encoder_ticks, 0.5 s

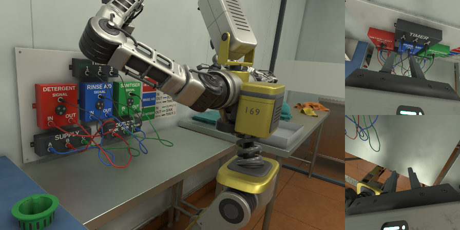R joints 98 95 -74 129 116 -91 15, 298 -307 278, 12 33 -93, 42 -87 -26, 30. L joints 126 55 -80 108 -89 93 -131, 459 225 478, 66 -6 -74, -9 -100 0, 40. Torso joints 376. Base. Camera -264 831 460, 54 -81 -24, -82 -57 8
3168,3128,1202,3511,3373,1008,2214,30,3487,2669,1134,3272,1034,3109,559,40,376,0,0,2048

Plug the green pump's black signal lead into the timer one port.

done
